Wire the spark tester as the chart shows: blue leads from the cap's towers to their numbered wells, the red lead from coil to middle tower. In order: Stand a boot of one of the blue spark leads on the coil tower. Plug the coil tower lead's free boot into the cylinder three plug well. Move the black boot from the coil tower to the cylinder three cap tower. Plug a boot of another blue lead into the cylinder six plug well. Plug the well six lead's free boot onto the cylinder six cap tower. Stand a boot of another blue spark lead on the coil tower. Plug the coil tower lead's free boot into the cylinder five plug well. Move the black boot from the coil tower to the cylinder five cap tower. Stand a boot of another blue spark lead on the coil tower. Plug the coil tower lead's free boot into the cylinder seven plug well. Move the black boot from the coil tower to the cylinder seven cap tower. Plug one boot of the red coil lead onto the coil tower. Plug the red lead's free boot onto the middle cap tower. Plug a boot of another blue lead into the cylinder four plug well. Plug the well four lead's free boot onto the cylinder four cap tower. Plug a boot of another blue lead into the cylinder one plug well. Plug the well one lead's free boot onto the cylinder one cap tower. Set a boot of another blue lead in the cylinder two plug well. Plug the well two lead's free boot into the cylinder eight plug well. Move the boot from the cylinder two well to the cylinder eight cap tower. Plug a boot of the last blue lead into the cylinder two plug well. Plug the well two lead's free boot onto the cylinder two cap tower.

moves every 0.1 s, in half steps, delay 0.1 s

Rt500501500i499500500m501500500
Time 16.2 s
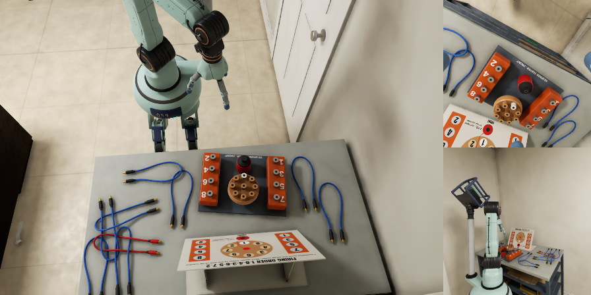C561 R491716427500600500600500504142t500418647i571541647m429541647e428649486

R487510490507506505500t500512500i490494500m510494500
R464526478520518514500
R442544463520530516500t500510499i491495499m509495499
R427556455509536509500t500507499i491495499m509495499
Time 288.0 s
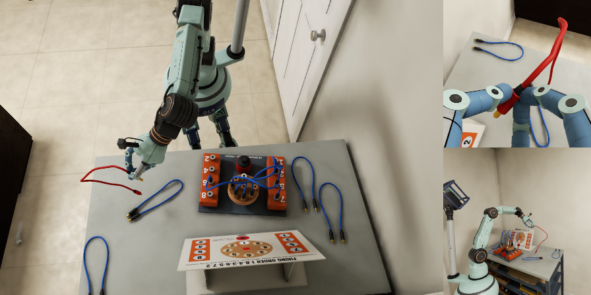C561 R436711348441575469498537593006t500486645i507508644m496507642e479661453

hold
hold
hold
hold
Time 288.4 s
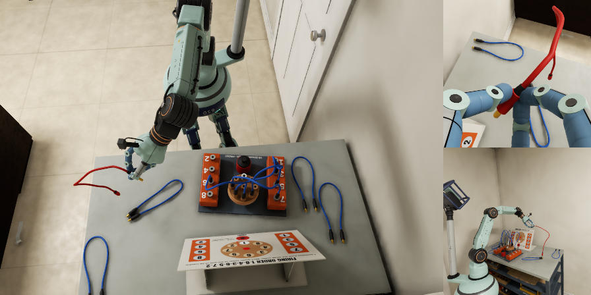C561 R436711348441575469498537593006t500486645i507508644m496507642e479661453

hold
hold
hold
hold
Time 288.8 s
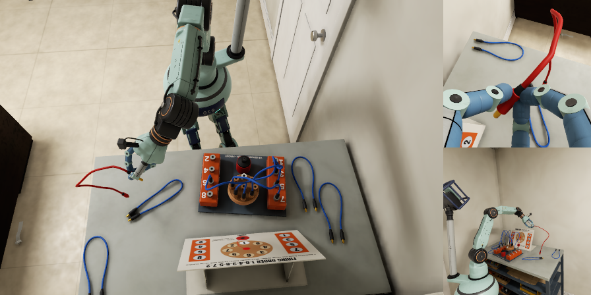C561 R436711348441575469498537593006t500486645i507508644m496507642e479661453

hold
hold
hold
hold
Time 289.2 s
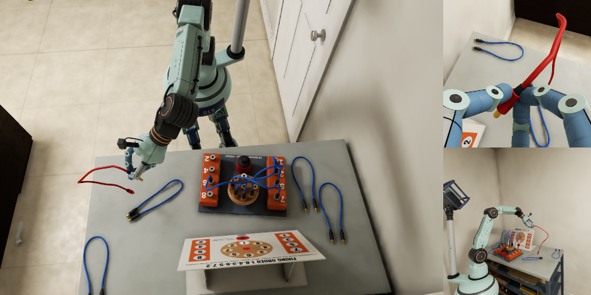C561 R436711348441575469498537593006t500486645i507508644m496507642e479661453

hold
hold
hold
hold
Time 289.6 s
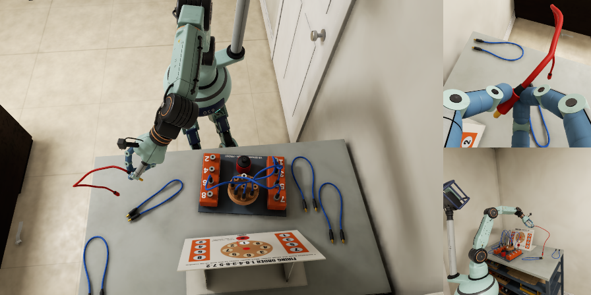C561 R436711348441575469498537593006t500486645i507508644m496507642e479661453

hold
hold
hold
hold
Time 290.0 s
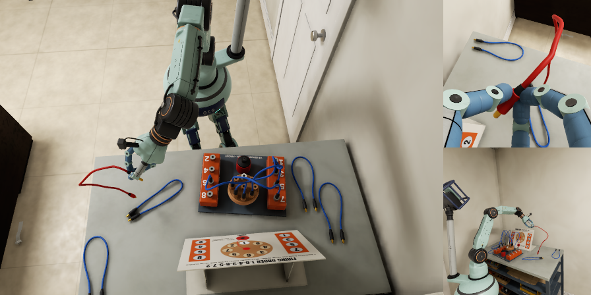C561 R436711348441575469498537593006t500486645i507508644m496507642e479661453

hold
hold
hold
hold
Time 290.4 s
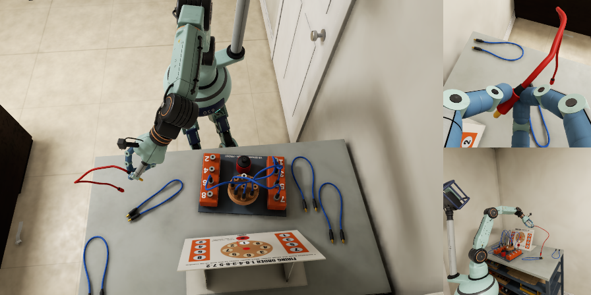C561 R436711348441575469498537593006t500486645i507508644m496507642e479661453

R507500531502498504500
R512500561503498508500
R515498574507498511500
R515498576513498513500
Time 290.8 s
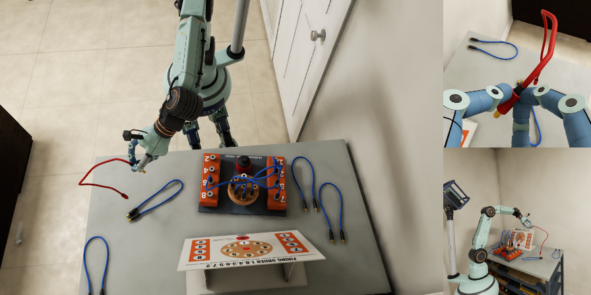C561 R437711356438573469496536593006t500486645i507508644m496507642e480657460

R516500580519496516500
R519502592522496520500
R522500607522496520500
R523500615520496520500
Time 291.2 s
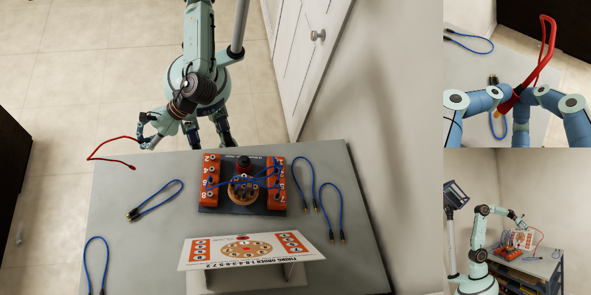C561 R441711375430567476488522597006t500486645i507508644m496507642e482652473

R526500619520496520500
R531500616518496518500
R540500606513494513500
R551500595507494511500
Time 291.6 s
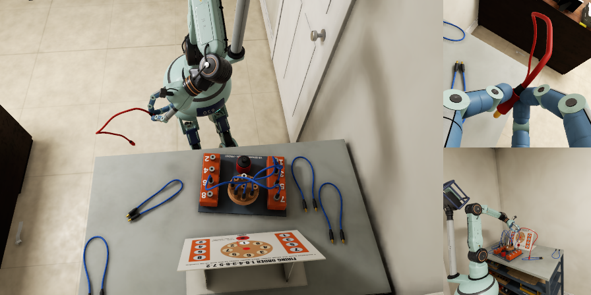C561 R446711398422560481483509598006t500486645i507508644m496507642e481649492

R562500583503494506500
R572500567500496504500
R583500554494496501500
R594500545492494501500
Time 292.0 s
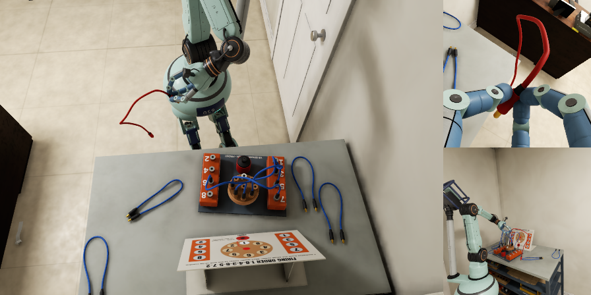C561 R461711418420555477476507597006t500486645i507508644m496507642e474649505

R605500533490494499500
R615502519486496499500
R622502506484496496500
R625502498484494496500
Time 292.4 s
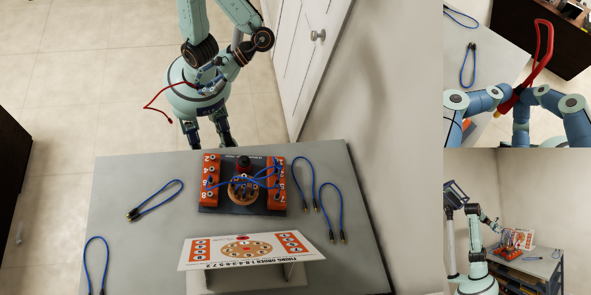C561 R484711424421552467471516594006t500486645i507508644m496507642e471649499

R620504488482494500500
R613506479482494502500
R603506470481492504500
R596508463483492506500
